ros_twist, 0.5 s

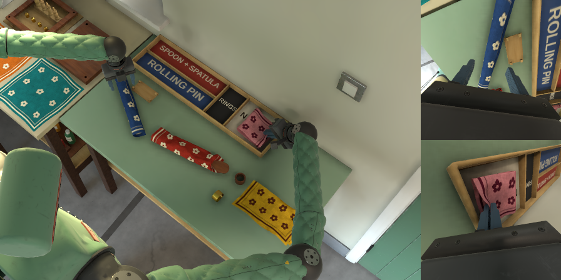R 909 -113 31, 0 67 -75, 0 75 67, 2. L 680 409 131, 0 -1 -100, 86 -50 1, 70. Base. Camera 16 -562 1809, 36 30 -88, 64 -77 0

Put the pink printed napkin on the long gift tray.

right_twist: {linear: {x: -0.001, y: 0.003, z: 0.002}, angular: {x: 0.01, y: 0.00, z: 0.00}}
right_gripper: {position: 0.017}
left_twist: {linear: {x: 0.000, y: 0.000, z: 0.000}, angular: {x: 0.00, y: 0.00, z: 0.00}}
left_gripper: {position: 0.070}
cmd_vel: {linear: {x: 0.000, y: 0.000}, angular: {z: 0.000}}
